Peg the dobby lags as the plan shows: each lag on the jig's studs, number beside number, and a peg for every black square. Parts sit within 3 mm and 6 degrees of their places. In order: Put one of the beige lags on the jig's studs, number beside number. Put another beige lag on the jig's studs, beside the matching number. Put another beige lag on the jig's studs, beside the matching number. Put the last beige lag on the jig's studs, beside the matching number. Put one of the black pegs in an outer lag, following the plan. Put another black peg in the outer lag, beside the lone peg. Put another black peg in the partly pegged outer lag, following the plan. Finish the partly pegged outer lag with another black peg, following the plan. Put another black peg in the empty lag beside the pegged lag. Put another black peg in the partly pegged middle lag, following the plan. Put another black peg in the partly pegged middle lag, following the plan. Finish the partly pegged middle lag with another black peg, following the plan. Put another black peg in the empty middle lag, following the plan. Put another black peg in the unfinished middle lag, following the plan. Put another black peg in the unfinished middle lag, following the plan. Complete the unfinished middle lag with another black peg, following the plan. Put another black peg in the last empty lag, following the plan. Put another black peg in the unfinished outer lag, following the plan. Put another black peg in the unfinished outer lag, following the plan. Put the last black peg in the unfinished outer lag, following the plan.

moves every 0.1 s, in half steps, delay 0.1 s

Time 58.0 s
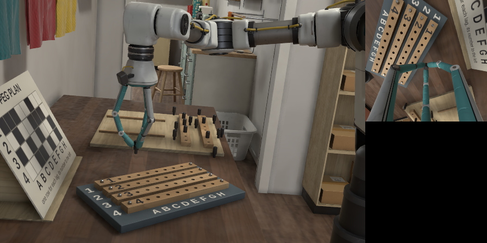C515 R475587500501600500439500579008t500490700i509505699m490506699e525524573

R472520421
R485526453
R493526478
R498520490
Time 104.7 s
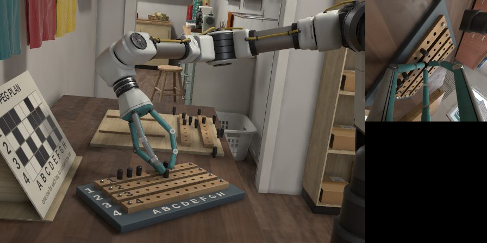C515 R495598496551576458558435452018t500486699i514507699m486507699e530533584

Rt500497501m500501500
Ri501501500
hold
R504494498
R504480498
R503464500
R507456511
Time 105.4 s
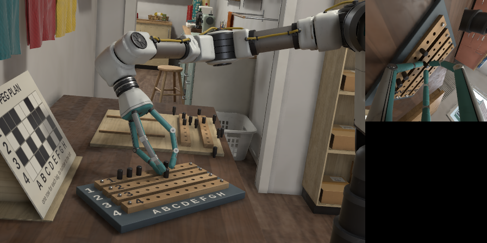C515 R495597496551576458558435452020t500484700i515508699m486508699e530533585

R515456526502500501500
R529466559505500507500
R544474587510500513500e542474596
R556484613514500517500e559472616
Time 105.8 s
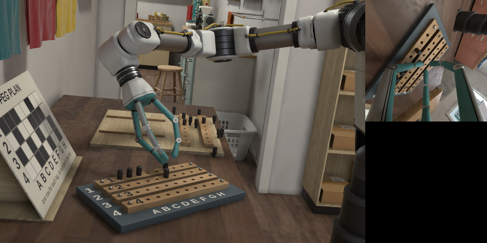C515 R497591502549577459559436451020t500484700i515508699m486508699e533530593

R563488627517500520500e571468623
R566494632519500521500e581472621
R566494635519500521500e587474613
R568494636520500520500e597470611
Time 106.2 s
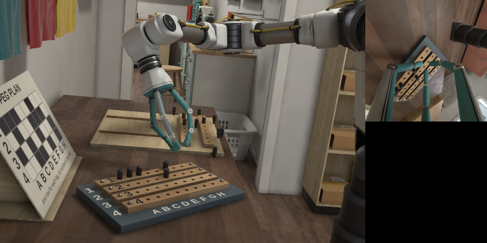C515 R506590522540585466566448446020t500484700i515508699m486508699e545525613

R568494636520500520500
R568496636522498521500
R566496635520498522500
R568494634520498522500
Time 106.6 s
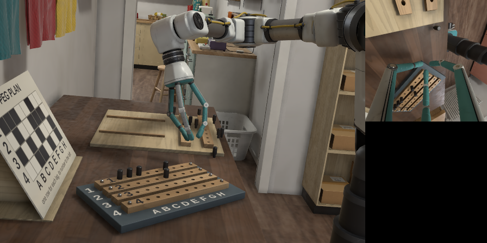C515 R515590544529592475571462441020t500484700i515508699m486508699e561521629

R569494635519500521500
R569496635520500520500
R568496636520500520500
R566496635522500521500
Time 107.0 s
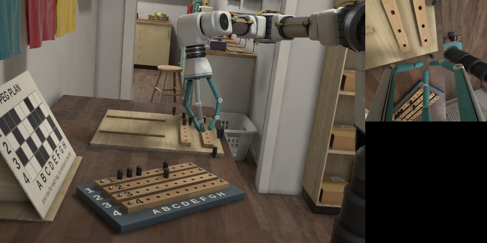C515 R524590566517597484575477438020t500484700i515508699m486508699e582516641

R568498634520500522500
R564504628520500522500
R559516616519500518500
R546534588514500514500
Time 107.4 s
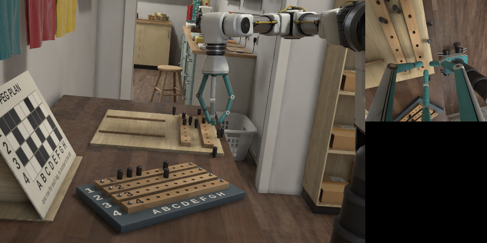C515 R533591588505600494577492436020t500484700i515508699m486508699e605511647

R530550557511500509500
R517554530
R508548512
R505532504
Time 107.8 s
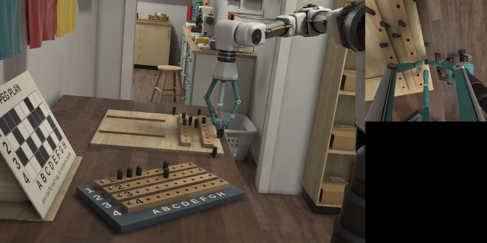C515 R537598598501600500577499436020t500484700i515508699m486508699e612509648

hold
R503506497
hold
hold
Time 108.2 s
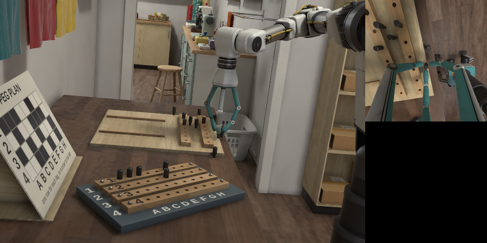C515 R537601599500600500577500436020t500484700i515508699m486508699e612510648

hold
Rt500503500i498499500m502499500
Rt500505500i496498500m504498500
R500498497t500505500m504498500
Rt500505500i496498500m504498500
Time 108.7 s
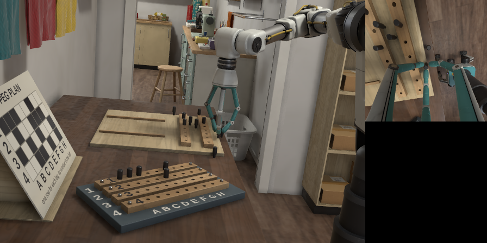C515 R537601599500600500577500436012t500488700i512507699m489506699e612510648

Rt500505500i496498500m504498500
Rt500501500i499500500m501500500
Rt500504498i495497498m506496497
Rt500507497i491495496m509494496
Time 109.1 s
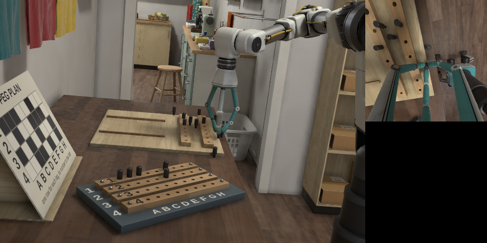C515 R537601599500600500577500436010t500490700i511506700m490506700e612510648

R501496498
R501482498t500506498i492495497m508495497
R503464497
R499440492500498500500
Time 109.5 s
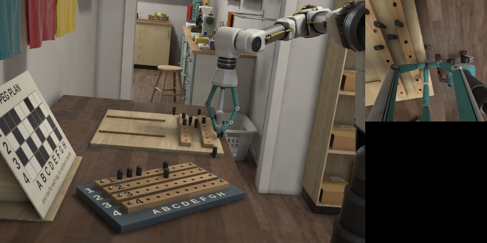C515 R537600599500600500577500436008t500490699i510506699m491505699e612510648

R496424480
R481424458500496500500
R467436430500494500500
R454460403500492500500e398520487
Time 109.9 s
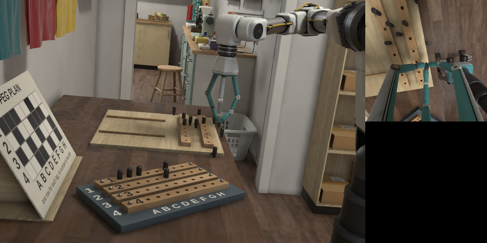C515 R534589594500600500578500437008t500490699i510506699m491505699e608510647

R443478381500492500500
R438490369500492500500
R436494365500492500500
R436496362500492500500
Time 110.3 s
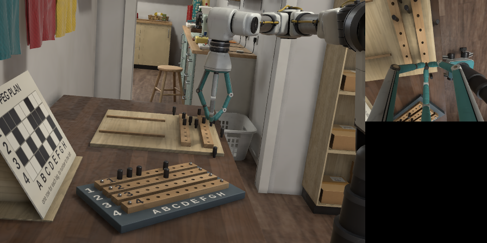C515 R525587575500600500580500441008t500490699i510506699m491505699e587514643

R436496362500492500500
R435498361499490502500
R436498362499490502500e370518418
R436498362499490502500e376516411
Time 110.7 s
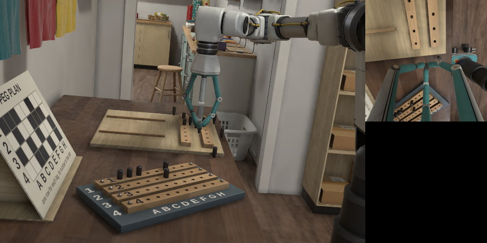C515 R515587554500600500583500445008t500490699i510506699m491505699e564519631

R435496363499492502500m509496497
R436498362500492500500
R435496363499492502500
R436498362499490502500
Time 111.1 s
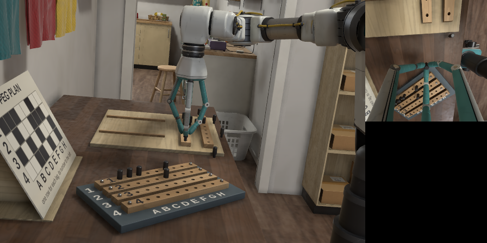C515 R505587533501600500586499448008t500490699i510506699m491506699e545521614

R436498362500490503500
R436498362500490503500
R436498362500492503500
R436496362499492502500e435494369
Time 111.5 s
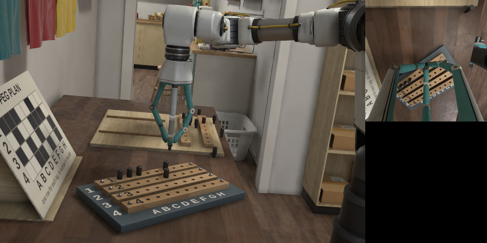C515 R495587512500600500588500453008t500490699i510506699m491506699e532523594

R436498365499492502500
R440500370499492502500
R446506381499492502500
R458516407
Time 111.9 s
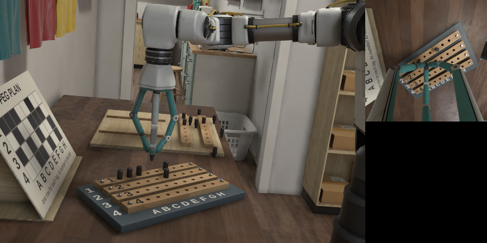C515 R485587491501600500590499457008t500490699i510506699m491506699e524521574

R472524437
R484528466
R495524485
R500516494i491496497
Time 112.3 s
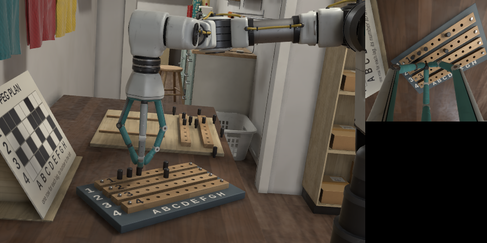C515 R482591483501600500591499458008t500490699i510506699m491506699e523523566

R503510497
hold
hold
hold
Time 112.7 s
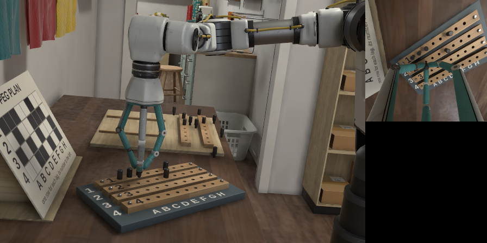C515 R482593483500600499591500458008t500491699i510506699m491506699e523524566

R501498498
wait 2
R501504498
R500508497
R501514496
R501516496
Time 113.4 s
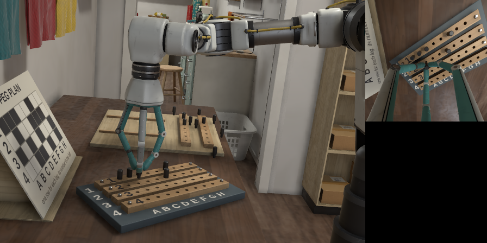C515 R481594483500600499591500458008t500491699i510506699m491506699e523525565

R503518497
R501520498
R501522498
R501522498t500504499i493497498m506496498
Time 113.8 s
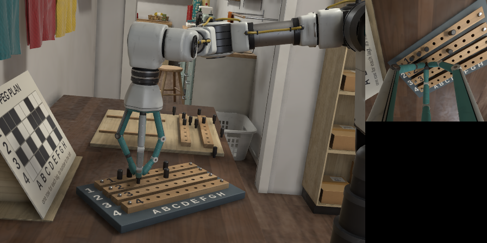C515 R481597483500600499591500458008t500491699i510506699m491506699e524526565

R501516498t500501499i498499499m502499499
Rt500499500i501500500m499500500
Rt500499500i501501500m499501500
Rt500498500i502501500m499501500
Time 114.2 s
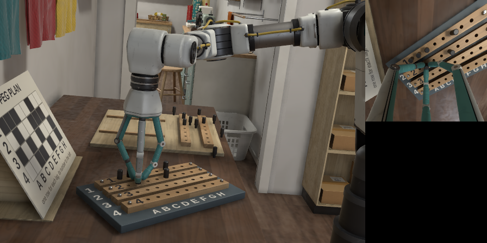C515 R481599483500600499591500458011t500489699i511507699m489506699e524528565

Rt500498500i502501500m498502500
Rt500496500i503502500m497502500
Rt500496500i502501500
Rm498501500
Rt500498500
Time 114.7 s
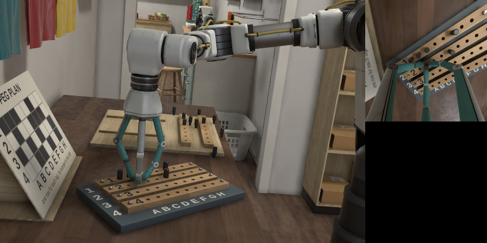C515 R481599483500600499591500458019t500484699i514508699m486508700e524528565

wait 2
R503482497
R503466500
R505452512
R508452531
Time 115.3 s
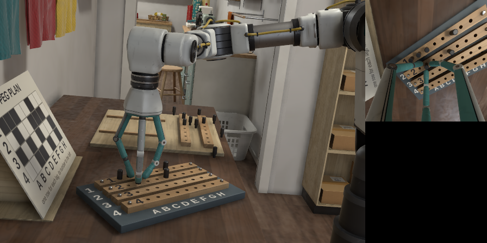C515 R481597483500600499591500458020t500483699i514508699m486509700e524526566

R515464565503504500500e511478564
R524476599501508498500
R530486625501510498500
R533492641500512500500
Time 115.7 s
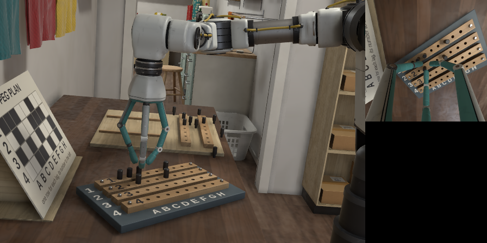C515 R483591493500600500590500456020t500483699i514508699m486509700e526523578

R535496648500512500500
R536498649500512500500
R536498649501512498500
R536498649501514498500e577490620
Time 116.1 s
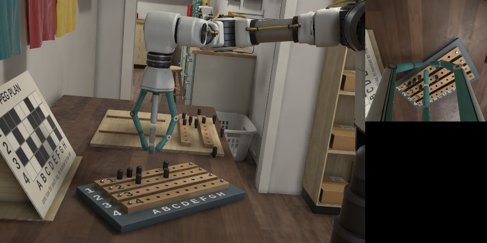C515 R488591516499600499587500450020t500483699i514508699m486509700e535524599

R536498649501514498500
R536498649501514498500
R536498649501514498500
R536498649501514498500
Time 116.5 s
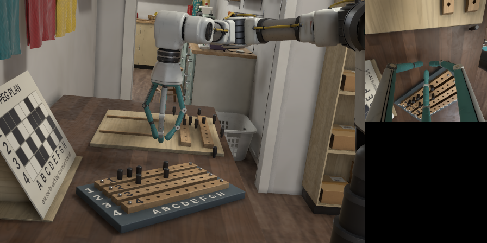C515 R493591540500600499583500444020t500483699i514508699m486509700e548522617

R536498649501514498500
R536498649501512498500
R535496650503512500500
R535496650502512501500
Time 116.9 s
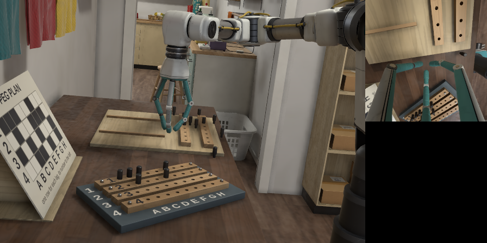C515 R498591564500600499579500438020t500483699i514508699m486509700e564520631

R535498650500514500500e606470561
R535498650500514500500
R534496649501514498500
R535498648501514498500
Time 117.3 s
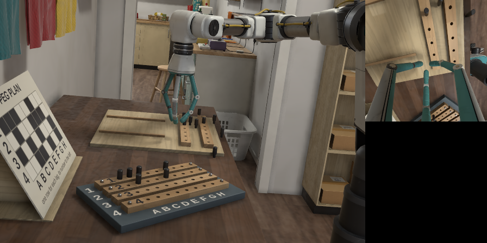C515 R503591587500600499574500433020t500483699i514508699m486509700e581516640

R535500645502512501500
R534510633502512501500
R527526604
R520542572
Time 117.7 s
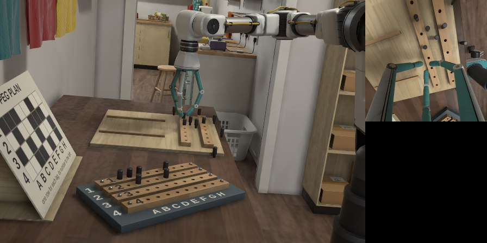C515 R507592610500600499569500428020t500483699i514508699m486509700e594513645

R510548537
R507546516501502498500
R502530504
hold
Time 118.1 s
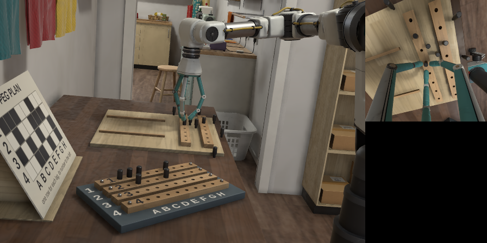C515 R509599617500600500568500427020t500483699i514508699m486509700e595515645

hold
hold
hold
Rt500505500i496498500m504497500
R501498498
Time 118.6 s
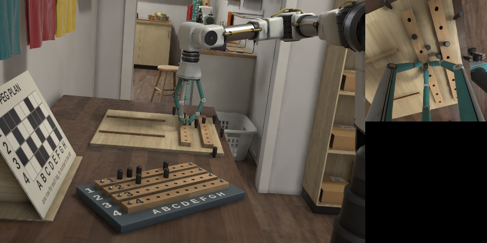C515 R509601617501600500568500426020t500483699i514508699m486509700e595515645

Ri496498500m504497500
Rt500505500i496498500m505497500
Ri496498500
Rt500501499i499499499m502499499
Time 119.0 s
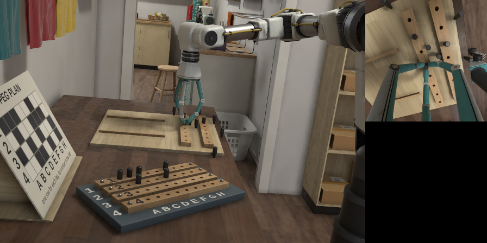C515 R509601617500600500568500426010t500489700i510506700m490506700e595515645

Rt500504498i493496497m507496497
Rt500506497i491494496m510495495
R501488498i491495497m509495496
R501474498
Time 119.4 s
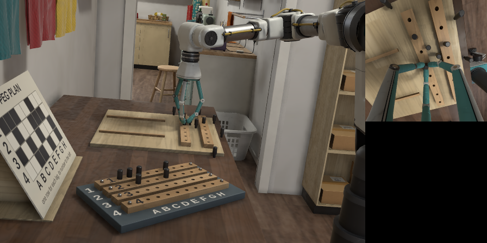C515 R509601617501600500568500426009t500489699i510506699m491505699e595515645

R502452494
R502430486500498500500
R501424464500496500500
R498432435500492500500
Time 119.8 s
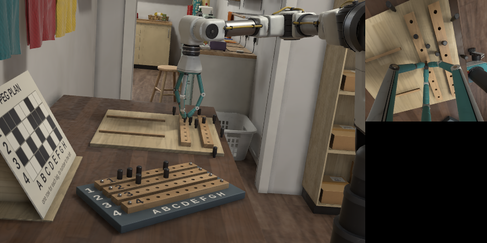C515 R509593616500600500568500427009t500489699i510506699m491505699e595513645

R495450401500490500500
R492472373500488500500e446504486
R493484357500486500500e433508480
R492492349500486500500e423512474
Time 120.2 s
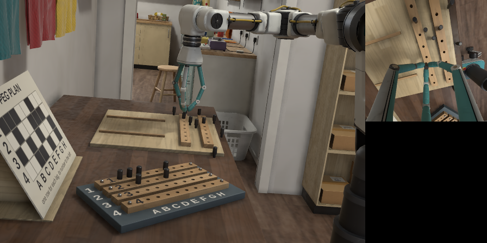C515 R507587599500600500572500431009t500489699i510506699m491505699e588514643

R492496346500486500500e415516467
R492498346500486500500e412520462
R493498344498484499500e405518454
R493498344498484499500
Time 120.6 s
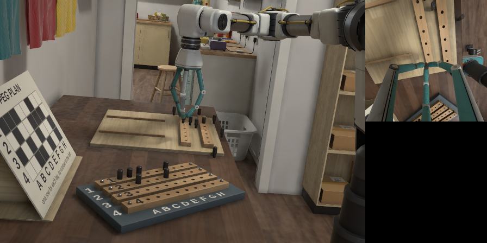C515 R506587575500600500578500437009t500489699i510506699m491505699e574516637

R493496344498484499500
R492498346500486500500
R492498346499486502500
R492498346499486502500
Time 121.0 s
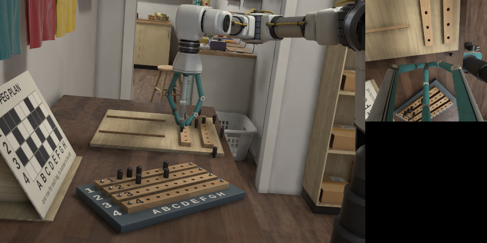C515 R505587552500600500582500443009t500489699i510506699m491505699e557520626

R492496346499486502500e403512407
R493496344499486502500e407506403
R493496344499484502500e411506395
R493498344499484502500
